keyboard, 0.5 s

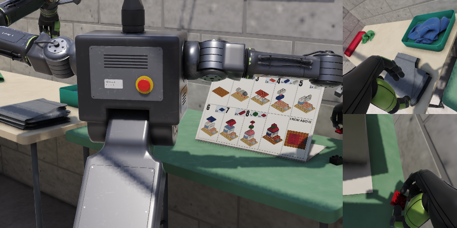R 588 513 1705, 0 100 1, -30 -1 95, 16, tips 17 24 106, 17 67 108, 6 44 69, -10 41 61, -21 40 55. L -435 232 1920, 0 100 0, 22 0 -98, 41, tips 15 -19 124, 24 -75 125, 7 -75 125, -10 -40 66, -21 -39 60. Base. Camera 564, 0 25 97, 100 1 0

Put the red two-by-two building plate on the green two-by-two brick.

R> a3 r119 w14 q2 x3 L> x1
